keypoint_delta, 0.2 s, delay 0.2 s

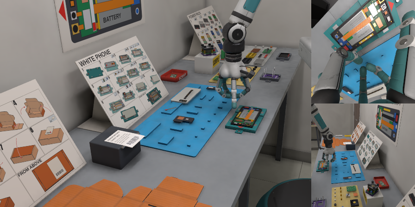R 268 511 1213, 1 100 -1, -89 1 45, 14, tips 0 -15 133, 113 -36 129, 9 12 132, -9 12 132, -110 -35 132. Base. Camera 576, -2 39 92, 100 6 0

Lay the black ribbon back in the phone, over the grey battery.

R424499583503500501494499503t500500500i500500500m500500500r500500500l496499496 B500500500
